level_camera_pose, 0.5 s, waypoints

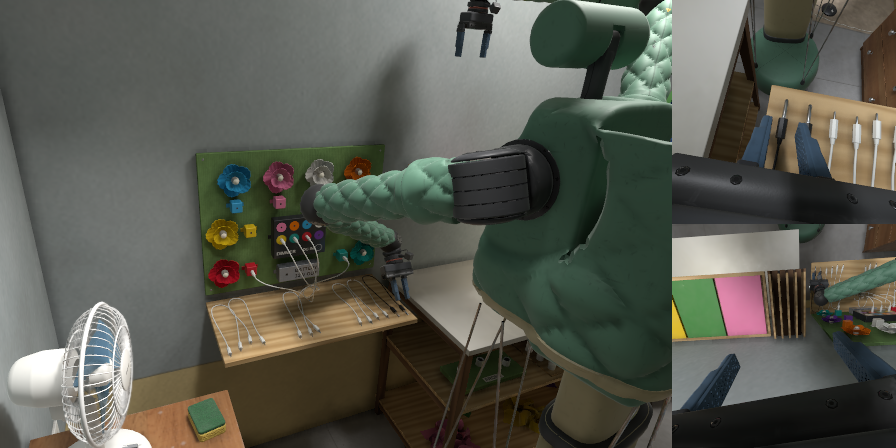R 447 24 1577, 0 100 0, -83 0 -56, 110. L 286 855 1402, 23 79 -57, -93 1 -37, 28. Base. Camera 906, 2 38 92, 100 -5 0
R612506644500600500417500444110 L572714601523579443407501463028 B500500500

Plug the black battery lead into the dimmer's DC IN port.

L571722600523579443407500463028
